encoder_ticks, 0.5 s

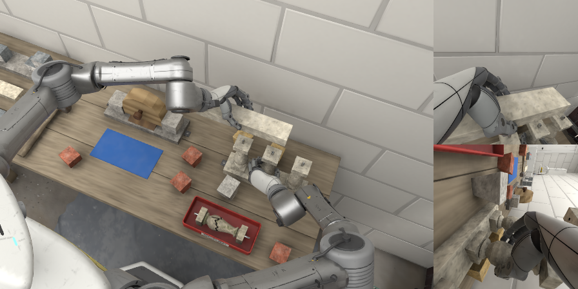R joints 64 60 -106 80 -118 -23 132, 669 -249 106, 84 6 -55, -9 100 -1, 45, tips 13 14 134, 26 76 136, 6 74 136, -11 69 131. L joints 70 29 -58 86 -136 54 -88, 689 -136 328, 5 -65 -76, -100 -7 0, 52, tips 12 -12 134, 25 -80 135, 7 -81 135, -12 -81 131. Torso joints 818. Base. Camera 115 -332 1243, 43 21 -88, 46 -89 1
2778,2729,838,2963,704,1789,3555,45,13,14,134,26,76,136,6,74,136,-11,69,131,2840,2372,1387,3029,504,2659,1043,52,12,-12,134,25,-80,135,7,-81,135,-12,-81,131,818,0,0,2048

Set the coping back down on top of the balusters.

2775,2732,842,2969,707,1792,3548,60,12,9,133,25,88,135,6,87,135,-11,83,131,2870,2270,1369,2949,460,2670,1076,37,10,-46,127,24,-63,131,7,-69,132,-12,-77,130,819,0,0,2048
